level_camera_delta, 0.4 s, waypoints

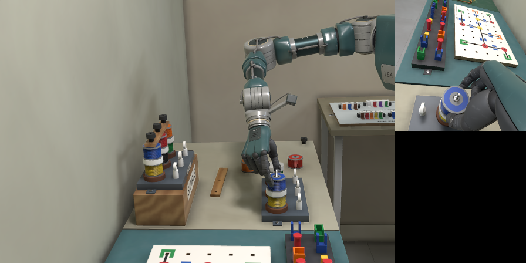R 169 514 1214, 31 93 -17, -45 -1 -89, 29, tips 15 16 124, 15 73 125, 7 45 63, -10 43 56, -22 42 51. Base. Camera 620, -2 30 95, 100 6 0

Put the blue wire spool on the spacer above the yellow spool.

R500501500500500500499t500499500i500501501m500499501r500500500l500500500 B500500500
